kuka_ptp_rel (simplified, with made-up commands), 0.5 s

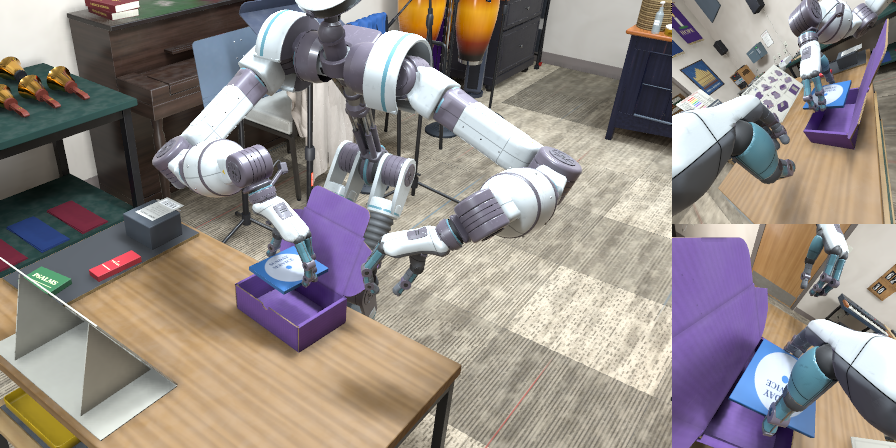R joints 85 11 -61 99 63 -77 -5, 634 233 951, 0 -1 -100, 20 98 -1, 119, tips 21 -14 152, 30 125 155, 6 126 155. L joints 44 72 -6 95 114 -70 -53, 657 501 1019, 14 -22 -97, -54 81 -26, 30, tips 21 -33 153, 30 -83 154, 6 -83 155. Torso joints 445. Base. Camera 1652 1006 1841, -72 -46 -52, -55 83 2

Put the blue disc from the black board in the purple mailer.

R: PTP_REL {A1 -0.30, A2 -0.15, A3 -0.57, A4 -0.52, A5 -0.31, A6 0.88, A7 -0.19}
R: GRIP(104.4)
L: PTP_REL {A1 0.03, A2 0.03, A3 0.11, A4 -0.13, A5 0.14, A6 -0.10, A7 -0.11}
L: GRIP(29.9)
SET_torso({t1 -1.0})
